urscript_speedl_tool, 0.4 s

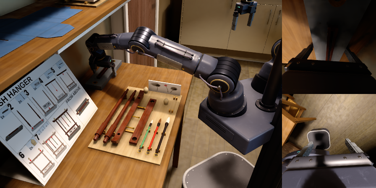R 538 458 1310, 0 100 0, 86 0 51, 110. L -205 682 1201, 9 94 33, -96 0 28, 110. Base. Camera 1498, 0 57 82, 100 1 0

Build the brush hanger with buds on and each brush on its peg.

speedl(in_tool([0.000, 0.000, 0.000, 0.00, 0.00, 0.00]), a=5) # right
rq_move(0) # right
speedl(in_tool([0.000, 0.000, 0.000, 0.01, 0.00, 0.01]), a=5) # left
rq_move(93) # left
set_base([0.000, 0.000, 0.000])
